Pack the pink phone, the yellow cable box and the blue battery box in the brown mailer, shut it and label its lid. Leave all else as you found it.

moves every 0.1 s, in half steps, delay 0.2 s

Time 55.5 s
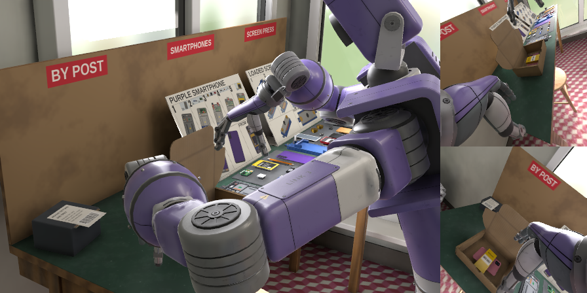C520 R514609549500600500406500534096t515488623i521606624m504606625r487607622e581593594 L471635474500600500518500402058t515490624i521417625m504417625r487416622e503580383

hold
hold
hold
R493486508500494500500t500501501i500499501m500498500r500498500
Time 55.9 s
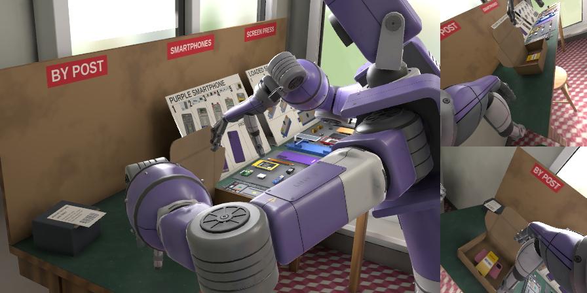C520 R513609549500600500406500534096t515488623i521606624m504606625r487607622e580593594 L471635473500600500519500402058t515490624i521417625m504417625r487416622e504580382

R485468517500488500500t500507501i500493501m500493500r500493500
R472446529500478500500t500511501i500488501m500488500r500488500
R457434543500468500500t500514501i500486501m500488500r500488500
R437440553500464500500t500512500i500489500m500488500r500488500
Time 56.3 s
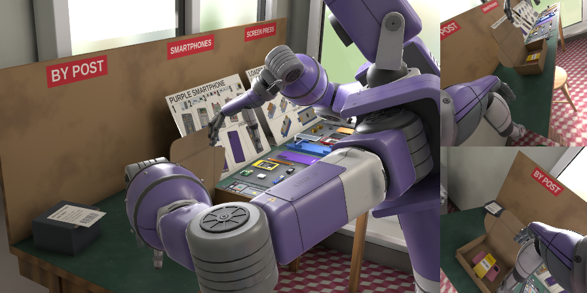C520 R511605551500600500404500528094t515492624i521601625m504602625r488602622e580591594 L471635473500600500519500402058t515490624i521417625m504417625r487416622e504580383

R423456557500462500500t500506501i500498500m500499500r500494500
R412476560500462503500t501521500i500490500m500494500r500496500
R407492559500462503500t500502500i500498500m500497500
R415520553501462502500t500512499i500494500m500495500
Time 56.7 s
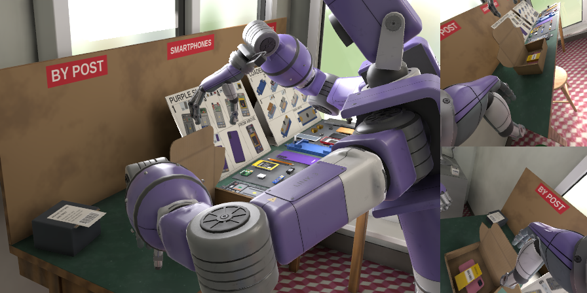C520 R497593562501600500400501501070t515505625i521590626m504591625r488589622e575586595 L471635473500600499519500402058t515490624i521417625m504417625r487416622e504580383

R424546543501464502500t499491499i500503500m500499500r500499500
R440576533501464502500
R453596524501466502500t500492500
R462606519503468500500
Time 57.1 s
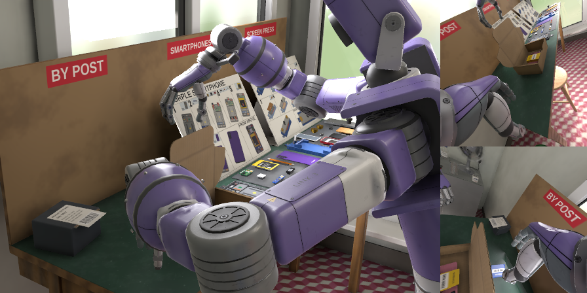C520 R479599573501600499404500473059t515512624i521585626m504587625r488588622e566587591 L471635473500600499519500402058t515490624i521417625m504417625r487416622e504580383

R463606518503470500500
R463608518501468502500
R462606516501468502500
R462604519501468502500
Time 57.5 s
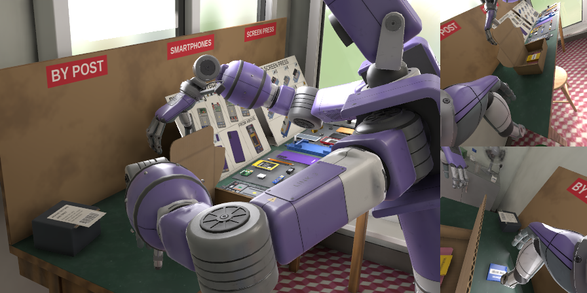C520 R471621577501600499413501451066t515506624i521587626m504587625r488588622e561594586 L471635473500600499519500402058t515490624i521417625m504417625r487416622e504580383

R463594518501472502500
R475574514503478500500
R485550509503484500500
R492524506
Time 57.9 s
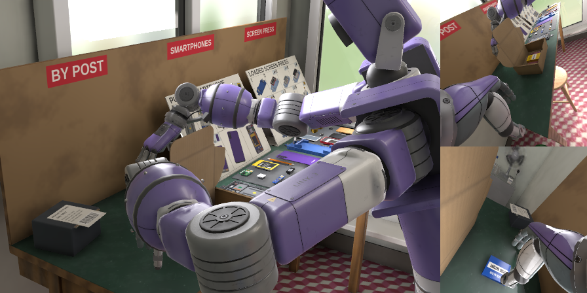C520 R463642580501600499426500433066t515506624i521587626m504587625r488588622e550596578 L471635473500600499519499402058t515490624i521417625m504417625r487416622e504580383

hold
hold
hold
R504512499
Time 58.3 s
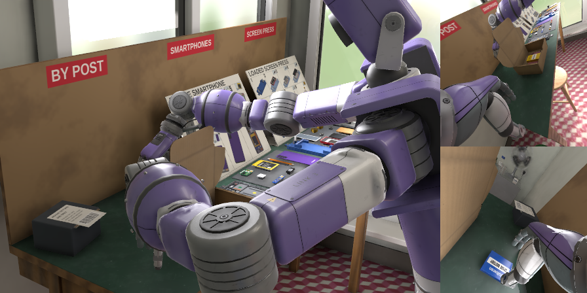C520 R462647581500600500429500429066t515506624i521587626m504587625r488588622e543594573 L471635473500600500519500402058t515490624i521417625m504417625r487416622e504580383

R508526497
R512540496
R515546496
R510546497
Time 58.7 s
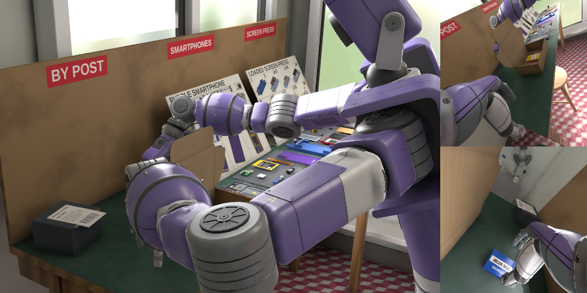C520 R463652581500600500429500430066t515506624i521587626m504587625r488588622e545597573 L471635473500600500519500402058t515490624i521417625m504417625r487416622e504580383

R506538498501500502500t500503500i500499500m500497500r500497500
R502532499t500505500i500497500m500495500r500495500
R500524500m500495500r500495500
R502518499t500505500i500496500m500495500r500495500
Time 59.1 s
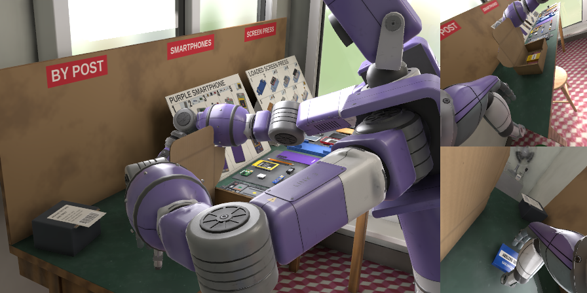C520 R465660580499600501429500430062t515508624i521586626m504585625r488585622e546600572 L471635473500600500519500402058t515490624i521417625m504417625r487416622e504580383

Rt500504500i500496500m500495500r500495500
R500508497499500498500t500504500i500496500m500495500r500495500
R502508499t500504500i500496500m500495500r500495500
Rt500499500i500495500m500498500r500495500
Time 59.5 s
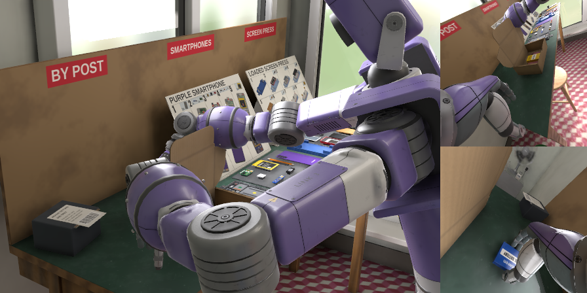C520 R465661580499600501429500430052t515513624i521581626m504579625r488579622e545600571 L471635473500600500519500402058t515490624i521417625m504417625r487416622e504580383

Ri500495500m500500499r500495500
Ri500494500r500495500
Rt500503500i500499500m500499500r500497500
Rt500509499i500498499m500497500r500499500
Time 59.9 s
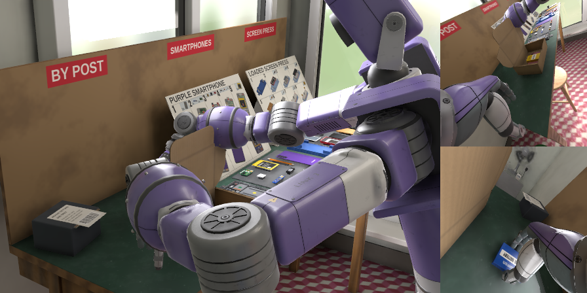C520 R465661580499600500429500430051t515512625i521577626m504578625r488575622e545600571 L471635473500600500519500402058t515490624i521417625m504417625r487416622e504580383

Rt500515499i500496499m500496500r500499500
R500506500t500515499i500494499
R499492498t500514498i500492499m500496499
R497472500m500495499
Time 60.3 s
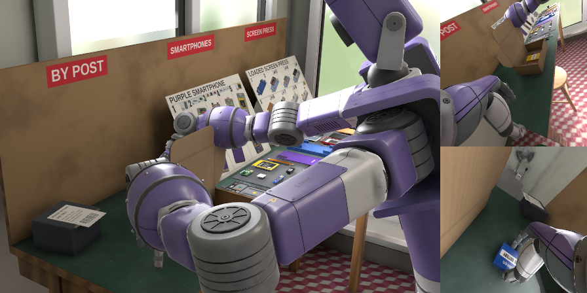C520 R465661581499600500429500430048t516514625i521577625m504577625r488574622e545600571 L471635473500600500519500402058t515490624i521417625m504417625r487416622e504580383

R496448501t500513498r500498499
R495426504r500498499
R494408505e503464523
R492398506e498456524
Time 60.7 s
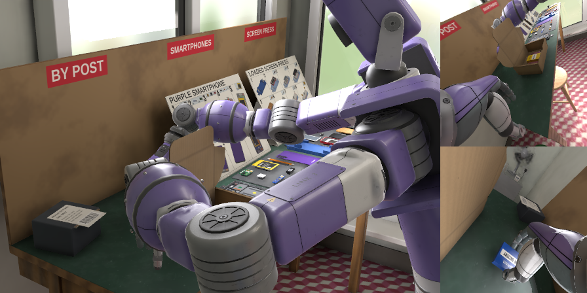C520 R464653581500600500429500430047t515515624i521577625m504577625r488572621e546599573 L471635473500600500519500402058t515490624i521417625m504417625r487416622e504580383

R495388504500504500500
R504388499499508498500
R517390492499518498500
R527396486498528501500
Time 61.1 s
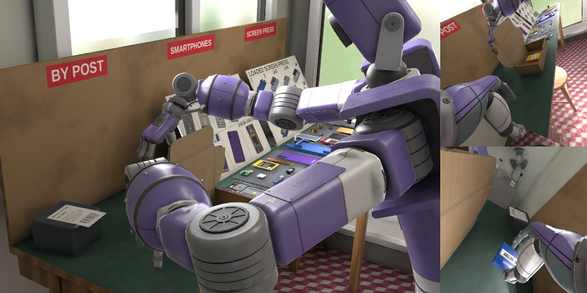C520 R463628581500600501427500432047t515515624i521577625m504577625r488572621e548590579 L471635473500600500519500402058t515490624i521417625m504417625r487416622e504580382

R535396483498534501500
R539400478499534498500
R544408469499536498500
R550422457499536498500
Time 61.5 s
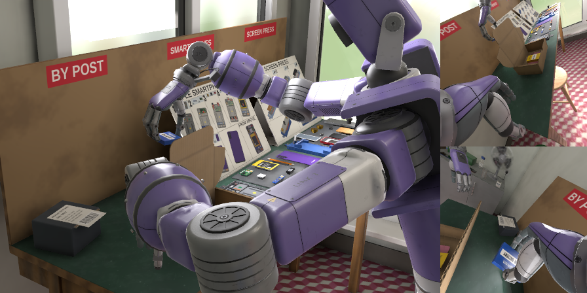C520 R470605578500600501413500450047t515515624i521577625m504577625r488572621e556587586 L471635474500600500519500402058t515490624i521417625m504417625r487416622e504580383

R560444444497536500500
R564460433498538501500e539494521
R570470424499538498500
R572472420499538498500
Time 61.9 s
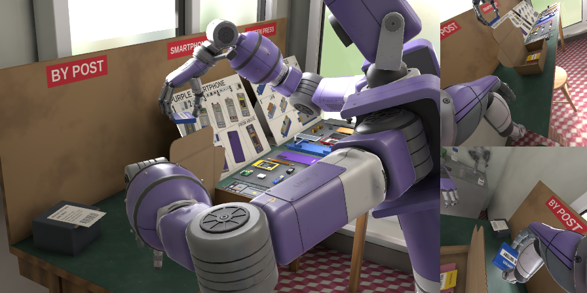C520 R481593569499600501404500473047t515515624i521577625m504577625r488572621e562585590 L471635473500600500519500402058t515490624i521417625m504417625r487416622e504580383

R572472422499538498500
R570474424499538498500e488474501
R560488434497538500500e490462503
R548510448499536498500e495460506
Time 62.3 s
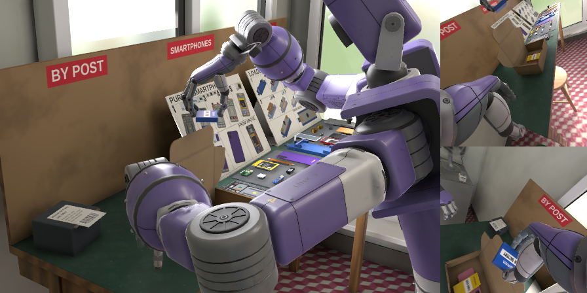C520 R496587552499600501400499501047t515515624i521577625m504577625r488572621e566583593 L471635473500600500519500402058t515490624i521417625m504417625r487416622e504580382

R528550468499530498500e509476508
R510586487499526498500e518508507
R498604501499524498500
R493612508499522498500
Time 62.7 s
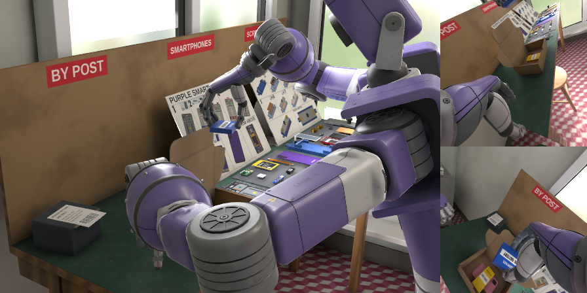C520 R504593543499600501403499525047t515515624i521577625m504577625r488572621e566576594 L471635473500600500519500402058t515490624i521417625m504417625r487416622e504580383

R492610509499522498500
R492612509500522500500
R493608508500522500500
R493602508500520500500e511542489
